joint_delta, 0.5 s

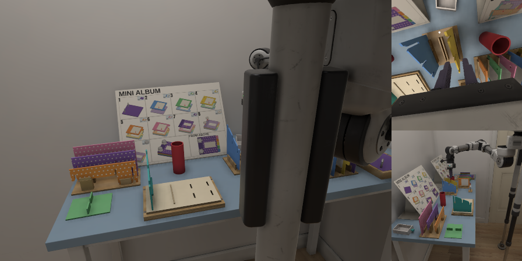R joints 57 104 -88 113 -77 86 47, 690 6 148, 0 1 -100, 16 -99 -1, 26. Torso joints 620. Base. Camera -127 257 443, 94 -4 -34, -6 -100 -5

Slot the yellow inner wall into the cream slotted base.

R488467443507447461517500 B500500500
